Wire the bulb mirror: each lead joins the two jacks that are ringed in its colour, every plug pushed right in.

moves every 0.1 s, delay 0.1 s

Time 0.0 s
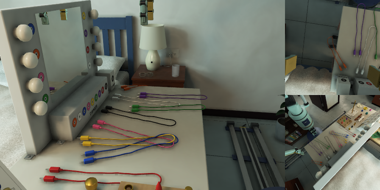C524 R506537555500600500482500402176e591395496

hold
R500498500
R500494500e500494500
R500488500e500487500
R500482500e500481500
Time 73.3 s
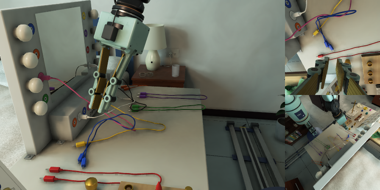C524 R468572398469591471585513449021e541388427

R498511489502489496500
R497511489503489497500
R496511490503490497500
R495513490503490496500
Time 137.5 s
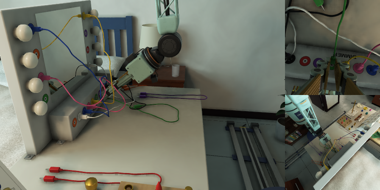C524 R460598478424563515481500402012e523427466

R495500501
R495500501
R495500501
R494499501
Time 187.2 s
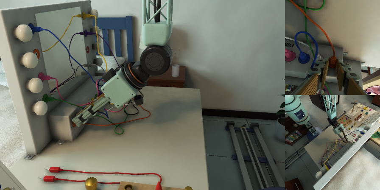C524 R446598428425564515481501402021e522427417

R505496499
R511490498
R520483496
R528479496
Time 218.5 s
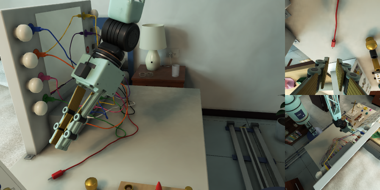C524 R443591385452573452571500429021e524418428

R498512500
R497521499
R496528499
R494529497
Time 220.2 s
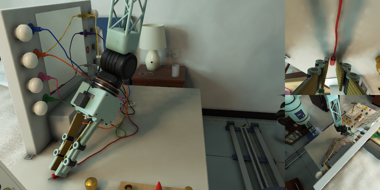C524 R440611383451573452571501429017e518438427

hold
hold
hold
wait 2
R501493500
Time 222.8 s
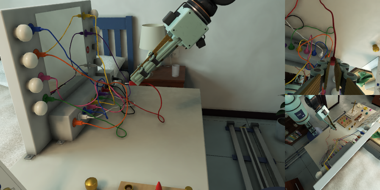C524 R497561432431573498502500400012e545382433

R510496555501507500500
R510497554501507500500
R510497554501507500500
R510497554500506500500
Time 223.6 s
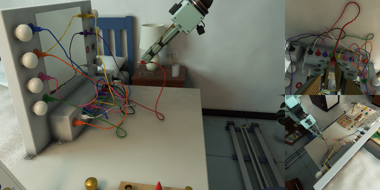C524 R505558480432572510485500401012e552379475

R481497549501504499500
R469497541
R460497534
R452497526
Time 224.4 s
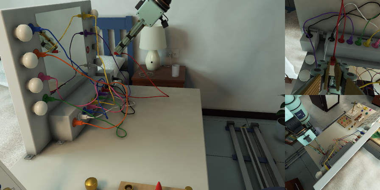C524 R470556508434574513482501402012e555380486

R459498519
R465498521500500502500
R471498520
R478499513
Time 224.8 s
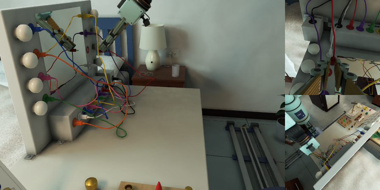C524 R454556517433574512482500402012e553385489

R483499506
R491500500
R497500499
hold
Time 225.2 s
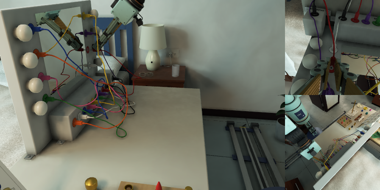C524 R449556519433573513482500402012e551386489

hold
hold
hold
hold
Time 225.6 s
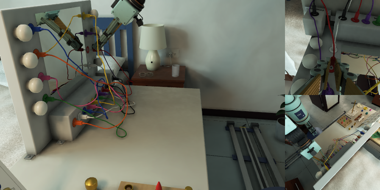C524 R449556519432573513482500402012e551386490

hold
hold
hold
hold
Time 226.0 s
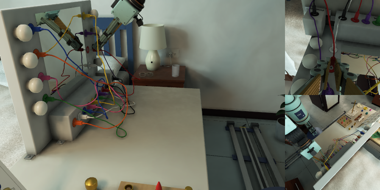C524 R449556519432573513482500402012e551386490

hold
hold
hold
hold
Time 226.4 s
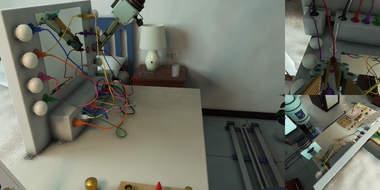C524 R449556519432573513482500402012e551386490

hold
hold
hold
hold
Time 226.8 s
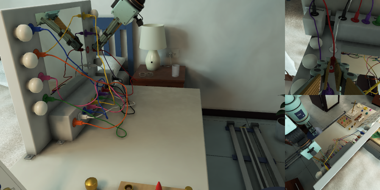C524 R449556519432573513482500402012e551386490

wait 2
R498500500
R496500501
R495500501
R495499501
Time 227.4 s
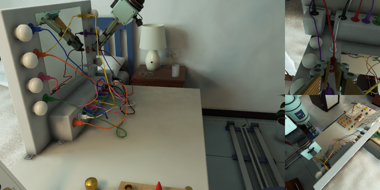C524 R448556519433573513482500402012e551387489

R495499501
R495500501
R495500501
R495500501
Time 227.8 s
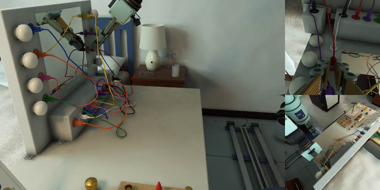C524 R446556519433573513482500402012e550388489

R494500500
R494500500
R494500500
R493500501
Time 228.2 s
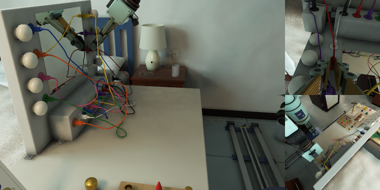C524 R444555520433573513482500402012e550388489

R492500501
R491500501
R491500501
R491500501
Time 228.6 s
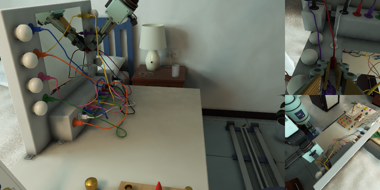C524 R443556520433573513482500402012e549389489

hold
hold
hold
hold
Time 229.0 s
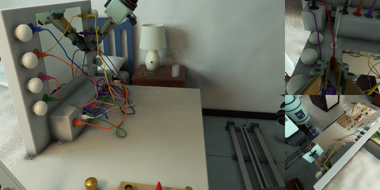C524 R443556520434574513482500402012e549389489

hold
hold
hold
hold
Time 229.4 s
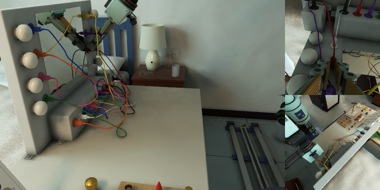C524 R443556520434574513482500402012e549389489

R496499500
R499500499500500502510
R500500499500500502509
hold
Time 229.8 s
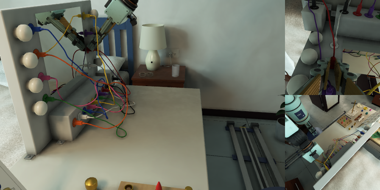C524 R443556520433573513482500402014e549389489

hold
R501499500
R505496499
R511493498
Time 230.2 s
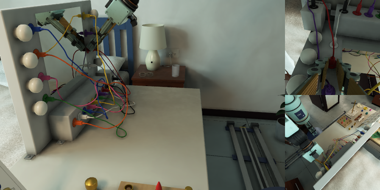C524 R443555520432572513482500402021e550388489

R521489495
R529488492
R535494488
R539505484
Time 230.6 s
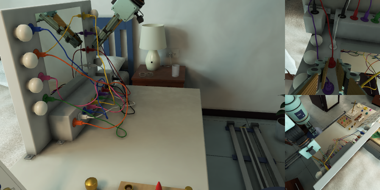C524 R454550517432572513482500402021e555381488

R539516481
R538525480
R533535483
R525542488
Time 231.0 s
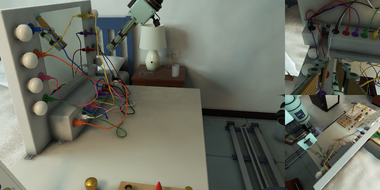C524 R472560508432572513481500402021e552384488

R513548495
R501551502500499500500
R494548506
R493540507
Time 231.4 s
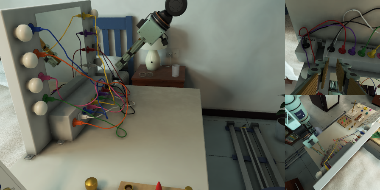C524 R474580508432572513482500402021e541403493

R495527505
R497517504
R499507501
R500502500
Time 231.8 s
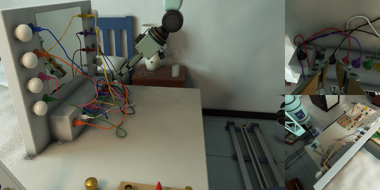C524 R472590510431572512482500402021e538412496

hold
hold
R495502501
R490505502
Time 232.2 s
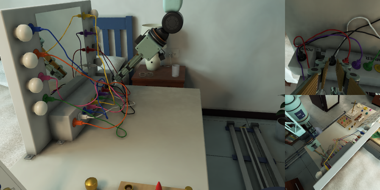C524 R472591510432572513482500402021e538412496

R485509503
R483511503
R485512503
R489512502
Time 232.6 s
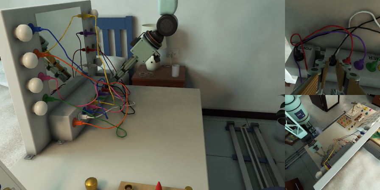C524 R465595511432572512482500402021e535417495

R493509501
R496508501
R498505501
hold
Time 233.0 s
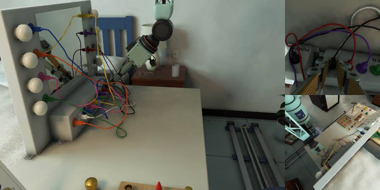C524 R463599512432572512482500402021e534421496

hold
R500500499500500500479
hold
R500500500
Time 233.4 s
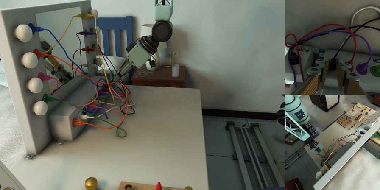C524 R462599511432572513482500402013e534421495

hold
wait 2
R502499500
R503499500
R505499499
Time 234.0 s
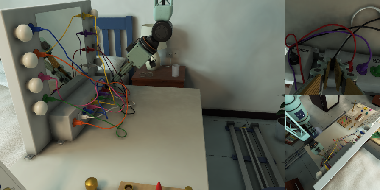C524 R462599511432572512482500402012e534421496

R507499499
R508499499
R509499498
R506500499
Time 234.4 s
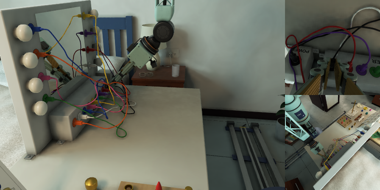C524 R465599511431572513482500402012e534421496

R506501499
R508500499
R510500498
R510500498
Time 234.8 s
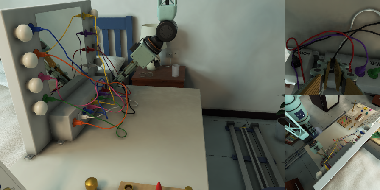C524 R469599510432572513482500402012e534420496

R511500498
R509500498
R507500499
hold
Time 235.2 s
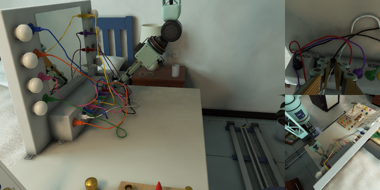C524 R472599510431572513482500402012e535420497

hold
hold
R497501503500500501500
R495501506500500503500
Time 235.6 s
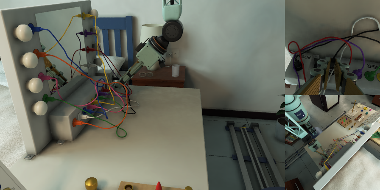C524 R473599510431572513482500402012e535420498

R491501508500500503500
R488500507
R488500503500500501500
R490500499
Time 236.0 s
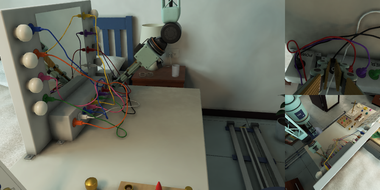C524 R468599513429570512482500402012e535423499

R493500496
R496500494
hold
hold
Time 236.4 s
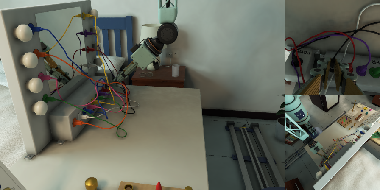C524 R466599511429569513482500402012e533423497

R500500500
hold
hold
hold
R498500500
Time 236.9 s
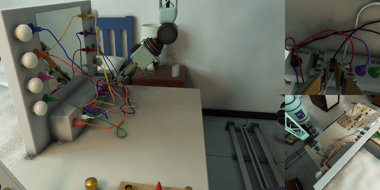C524 R466599511429569513482500402012e533423497

R496500501
R495501501
R495501501
R495500501
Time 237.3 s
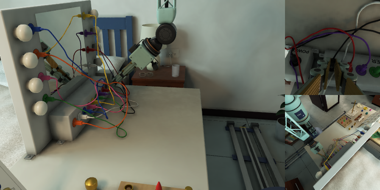C524 R464600511429569512482500402012e533423497

R494499501
R492499501501500501500
R492500501
R491500502
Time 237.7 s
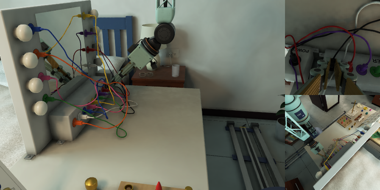C524 R463599511430570513482500402012e533423496

R489500502
R489500502
R490500502
R489500502
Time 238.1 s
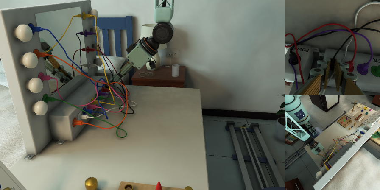C524 R462599512430570513482500402012e533423496

hold
hold
R495500501
R499500500500500503510
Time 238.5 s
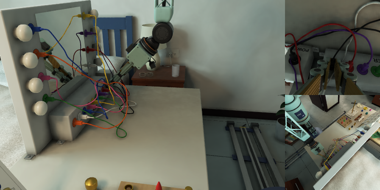C524 R462599512430570513482500402012e533423496

R500500499500500502509
hold
R500500500
R501500501
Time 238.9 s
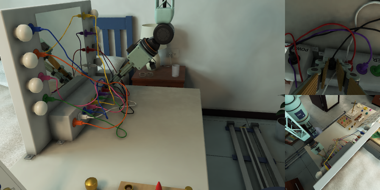C524 R462599511429569513482500402021e533423496

R505497499
R510493498
R517486497
R523480496
